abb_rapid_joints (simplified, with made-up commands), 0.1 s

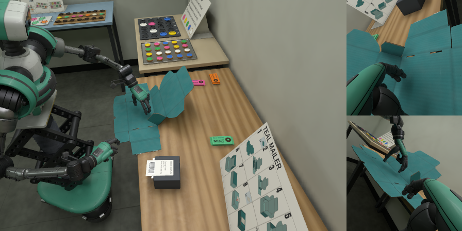R joints -25 25 27 118 98 -62 -68, 366 -272 825, 32 43 -84, 60 59 53, 76, tips 15 1 124, 24 92 126, 6 92 125, -10 40 66, -21 39 59. L joints 60 29 -65 94 54 -60 6, 526 -7 837, 2 2 -100, -62 78 1, 85, tips 15 3 125, 24 -96 126, 6 -97 125, -9 -41 66, -22 -39 60. Torso joints 245. Base. Camera 576 -974 1706, 10 71 -70, 99 -16 -3
T_ROB_R: MoveAbsJ [-25.2,25.4,27.0,117.8,98.3,-62.4,-68.4], v10, fine, tool0;
T_ROB_R: g_MoveTo 75.5;
T_ROB_R: Set_thumb [14.7,1.3,124.1];
T_ROB_R: Set_index [23.8,91.8,125.5];
T_ROB_R: Set_middle [6.2,91.8,125.0];
T_ROB_R: Set_ring [-9.8,40.3,65.8];
T_ROB_R: Set_little [-21.4,39.3,59.4];
T_ROB_L: MoveAbsJ [60.4,29.0,-65.4,94.3,53.9,-59.9,5.6], v10, fine, tool0;
T_ROB_L: g_MoveTo 84.7;
T_ROB_L: Set_thumb [15.0,3.3,124.5];
T_ROB_L: Set_index [24.1,-96.1,125.7];
T_ROB_L: Set_middle [6.1,-96.6,125.1];
T_ROB_L: Set_ring [-9.5,-40.8,66.2];
T_ROB_L: Set_little [-21.5,-38.7,59.8];
Set_torso [245.1];
Set_base [0.0,0.0,0.0];

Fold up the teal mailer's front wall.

T_ROB_R: MoveAbsJ [-27.2,20.5,26.6,114.0,104.5,-67.5,-84.0], v300, fine, tool0;
T_ROB_R: Set_thumb [14.9,2.0,123.7];
T_ROB_R: Set_index [23.9,92.3,124.7];
T_ROB_R: Set_middle [6.1,91.4,124.8];
T_ROB_R: Set_little [-20.9,39.1,59.0];
T_ROB_L: MoveAbsJ [62.2,30.1,-66.1,90.4,63.9,-57.0,-9.9], v200, fine, tool0;
T_ROB_L: g_MoveTo 84.6;
T_ROB_L: Set_thumb [15.1,3.2,124.5];
T_ROB_L: Set_index [24.1,-96.3,125.7];
T_ROB_L: Set_middle [6.0,-96.8,125.1];
T_ROB_L: Set_ring [-9.5,-40.8,66.3];
T_ROB_L: Set_little [-21.4,-38.6,59.8];
